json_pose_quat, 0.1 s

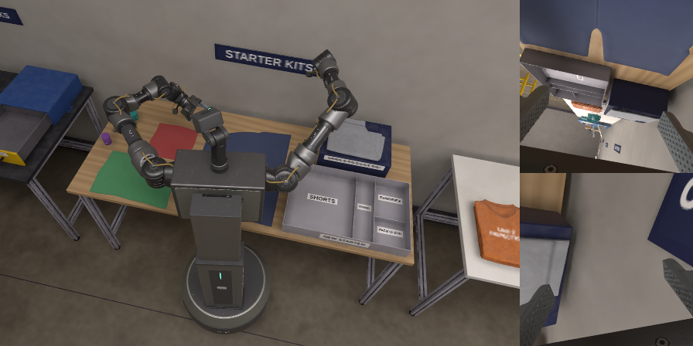R 672 -482 441, 50 -18 -85, 85 32 43, 110. L 529 122 285, -21 -75 -63, 97 -25 -3, 110. Base. Camera -801 -118 1681, 58 -3 -81, 2 -100 5
{"right": {"position": [0.672, -0.482, 0.441], "rotation": [0.265, 0.578, 0.768, 0.080], "gripper": 0.110}, "left": {"position": [0.529, 0.122, 0.285], "rotation": [0.255, 0.710, 0.557, -0.348], "gripper": 0.110}, "base": [0.000, 0.000, 0.000]}

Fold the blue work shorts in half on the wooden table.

{"left": {"position": [0.541, 0.116, 0.242], "rotation": [0.170, 0.737, 0.597, -0.267]}}
